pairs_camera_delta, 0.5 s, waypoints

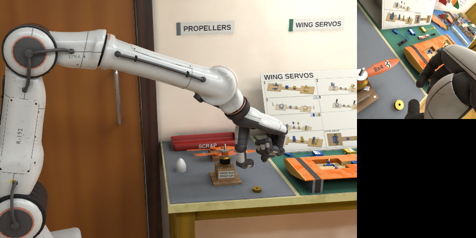R 220 127 1052, 9 95 31, 86 -23 45, 15, tips 24 40 155, 25 92 156, 9 62 98, -13 57 87, -31 57 78. Camera 517, -3 -96 -29

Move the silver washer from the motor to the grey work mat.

position x=-59 y=-58 z=+42 grip=-6 thumb thumb_x=+0 thumb_y=+3 thumb_z=+0 index index_x=+1 index_y=-6 index_z=+0 middle middle_x=+0 middle_y=-1 middle_z=+7 ring ring_x=-1 ring_y=+0 ring_z=+6 little little_x=+1 little_y=-1 little_z=+5
